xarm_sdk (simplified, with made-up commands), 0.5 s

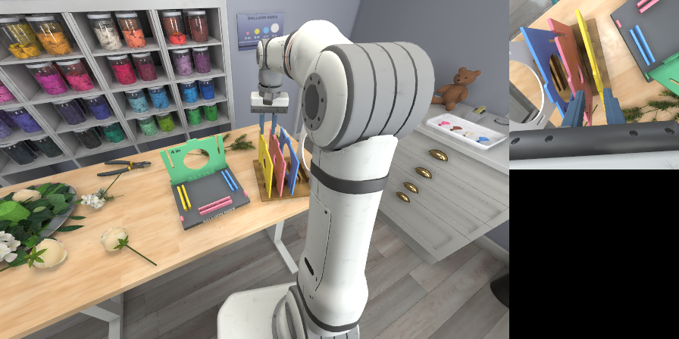R 552 4 235, 0 0 -100, 19 98 0, 26. Camera 5 137 580, 72 -12 -69, -16 -99 0
arm.set_servo_cartesian([552.3, 4.4, 235.0, 179.8, -0.1, 169.2])
arm.set_gripper_position(200)

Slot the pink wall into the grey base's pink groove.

arm.set_servo_cartesian([546.3, -33.2, 220.9, 180.0, 0.0, 179.0])
